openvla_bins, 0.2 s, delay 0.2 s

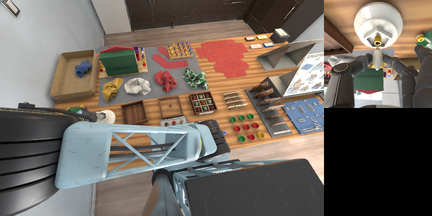R -445 45 818, 0 -14 99, -100 -1 0, 21, tips 0 -24 175, 30 95 176, 0 20 178, -30 94 177. Base. Camera 1655, 0 -43 -90

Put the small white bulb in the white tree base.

128 128 131 128 128 128 10 128 128 128 128 128 128 128 128 128 128 128 128 128 128 128
